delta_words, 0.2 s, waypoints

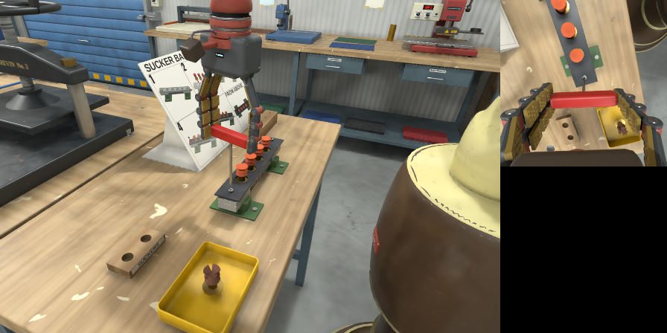R -31 254 517, -1 100 1, 79 2 -61, 88. Camera 445, 1 53 85, 100 -2 0

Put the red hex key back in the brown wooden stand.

R right 5 up 32 away 23 ccw 12 close 12
